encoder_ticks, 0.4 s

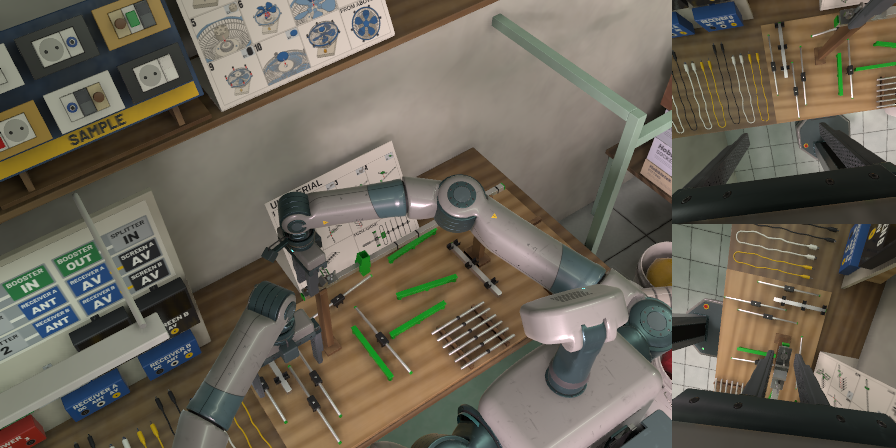R joints 105 -15 -99 51 -71 90 -28, 635 200 321, 0 0 -100, 100 6 0, 37. L joints 119 68 -97 127 111 -100 60, 433 360 368, 0 0 -100, 0 -100 0, 128. Torso joints 755. Base. Camera -242 569 1666, 57 -30 -77, -53 -85 -6
3248,1874,927,2631,1243,3069,1727,37,3407,2825,948,3490,3313,909,2727,128,755,0,0,2048

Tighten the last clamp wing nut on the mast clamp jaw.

3245,1875,932,2630,1238,3072,1665,37,3407,2825,948,3490,3313,909,2727,128,755,0,0,2048
